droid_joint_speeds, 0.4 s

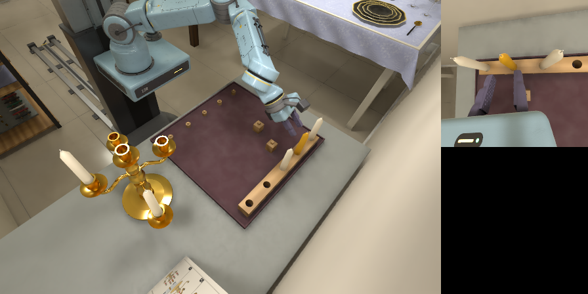R joints -42 75 -78 82 -51 -61 -46, 792 91 134, 71 10 -70, 14 -99 0, 33. Torso joints 480. Camera 942 -390 684, -39 42 -82, 72 70 2

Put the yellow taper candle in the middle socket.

[0.05, 0.05, 0.02, -0.11, -0.01, 0.04, 0.04, 0.54, 0.000]
